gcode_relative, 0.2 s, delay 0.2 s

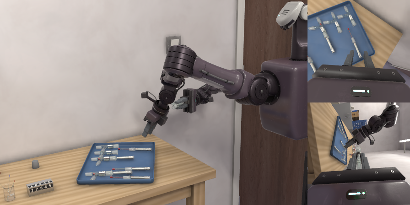R 524 242 171, -34 94 0, 0 0 100, 15. L 468 435 90, 44 24 -87, 49 -87 1, 30. Camera -916 1177 633, 84 -47 -25, -50 -87 -3

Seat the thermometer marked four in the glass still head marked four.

T1 G91 G1 X0.3 Y-0.7 Z0.0 A0.0 B0.0 C0.0 S0.0
T2 G91 G1 X4.1 Y-0.2 Z-9.9 A0.0 B0.0 C9.4 S30.4
